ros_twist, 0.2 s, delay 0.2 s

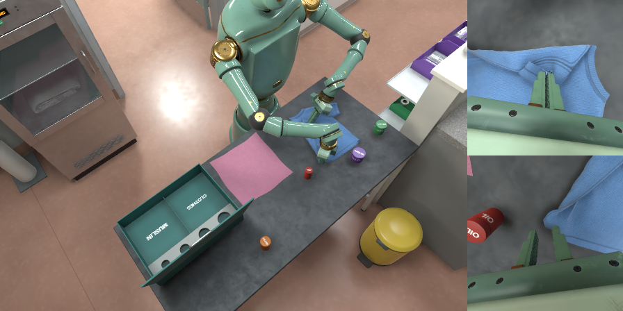R 578 -112 47, 0 -1 -100, -45 89 -1, 25. L 391 4 40, 1 -59 -81, -89 36 -27, 3. Base. Camera 981 -820 1398, -43 26 -86, 62 78 -8

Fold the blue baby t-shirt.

right_twist: {linear: {x: 0.004, y: 0.006, z: 0.002}, angular: {x: 0.01, y: 0.00, z: -0.64}}
right_gripper: {position: 0.025}
left_twist: {linear: {x: 0.000, y: 0.000, z: 0.000}, angular: {x: 0.00, y: 0.00, z: 0.00}}
left_gripper: {position: 0.000}
cmd_vel: {linear: {x: 0.000, y: 0.000}, angular: {z: 0.00}}
